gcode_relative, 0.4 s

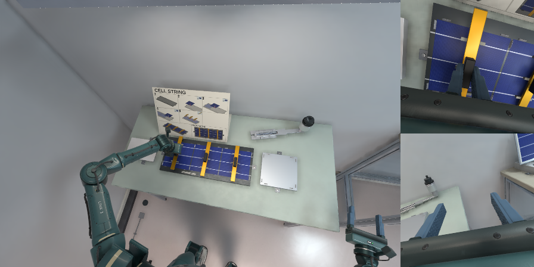R 571 -477 158, 99 8 -13, 8 -100 -4, 82. L 535 381 68, 20 5 -98, 24 -97 0, 15. Base. Camera 285 -49 1070, 35 31 -88, 43 -89 -14

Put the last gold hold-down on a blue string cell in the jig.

T2 G91 G1 X0.8 Y-1.9 Z-7.9 A0.0 B0.0 C0.0 S0.2
